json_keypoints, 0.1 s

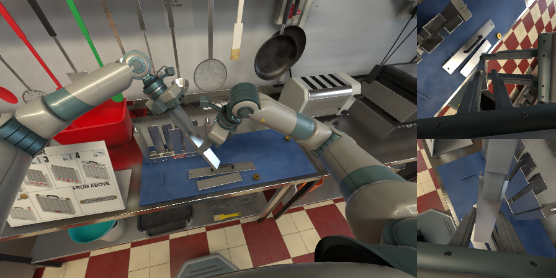R 516 -74 226, 24 38 -89, 84 -54 0, 41. L 538 -38 282, -31 -48 -82, -44 -69 58, 20. Base. Head -12 49. Camera 134 -16 709, 64 -13 -75, -20 -98 0
{"right": {"points": [487.0, -120.2, 333.3, 489.8, -57.8, 226.3, 541.6, -90.9, 226.0]}, "left": {"points": [575.9, 19.7, 380.3, 529.2, -52.0, 293.7, 547.0, -24.3, 270.6]}, "base": [0.0, 0.0, 0.000], "head": [-0.202, 0.851]}

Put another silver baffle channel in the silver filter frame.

{"right": {"points": [487.0, -120.1, 333.6, 494.0, -60.4, 226.6, 537.3, -88.1, 226.3]}, "left": {"points": [575.1, 18.6, 379.3, 532.8, -46.1, 287.1, 541.7, -32.2, 275.4]}, "head": [-0.199, 0.851]}
